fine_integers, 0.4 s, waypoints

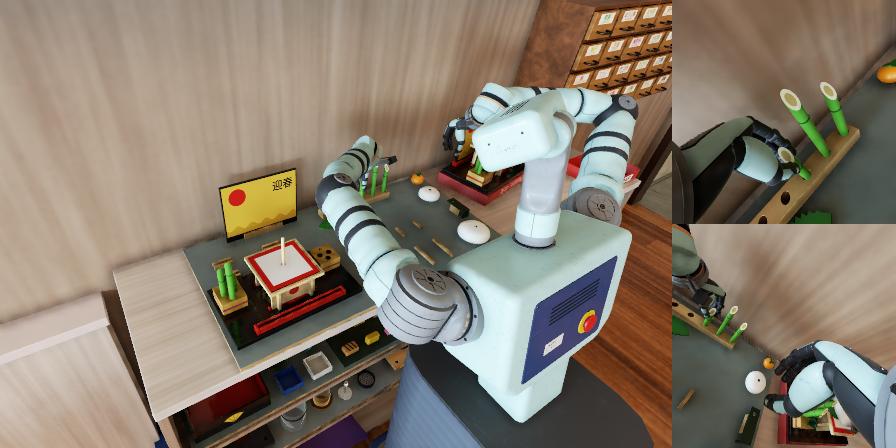R 499 -251 1056, 0 0 -100, 96 -27 0, 26, tips 13 20 104, 20 58 105, 5 59 105. L 680 -87 887, -4 -20 -98, -98 19 0, 7, tips 13 -30 104, 20 -50 106, 5 -49 106. Base. Camera -178 592 1584, 65 -44 -62, -53 -85 5
49922,-25062,105603,24996,19025,-54,2601,1268,1999,10433,2021,5843,10506,524,5877,10522,67974,-8741,88706,18975,-22968,1947,663,1286,-3005,10444,2021,-4990,10581,501,-4867,10553,0,0,0

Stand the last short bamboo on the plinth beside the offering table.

49895,-24998,105637,25040,18937,-21,2594,1281,2043,10440,2010,5780,10572,509,5861,10516,67985,-8699,90429,18863,-23025,1918,0,1377,-4200,10029,1906,-4423,10347,503,-4277,10254,1,-87,-2
